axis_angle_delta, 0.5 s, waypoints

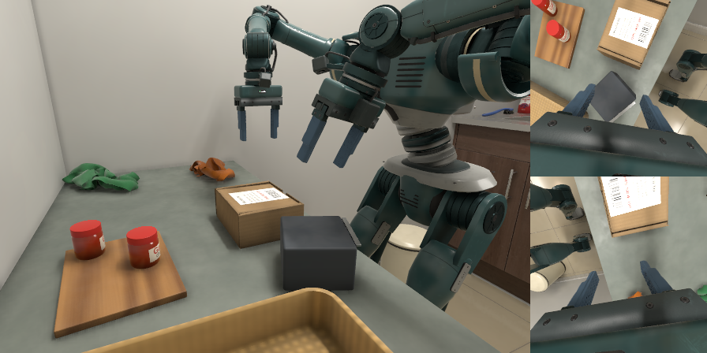R 413 -131 183, 1 0 -100, 100 3 1, 74. L 414 164 187, 30 -26 -92, -95 -19 -26, 80. Base. Camera 715 607 313, -38 -88 -29, -92 40 -1

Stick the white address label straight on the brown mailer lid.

right position: -0.5 -3.9 1.4; rotation: -0.73 0.68 -0.08 0.4; gripper: 8.0
left position: 0.0 0.0 -0.1; rotation: 0.94 0.16 0.31 0.1
base: 0.0 0.0 0.0
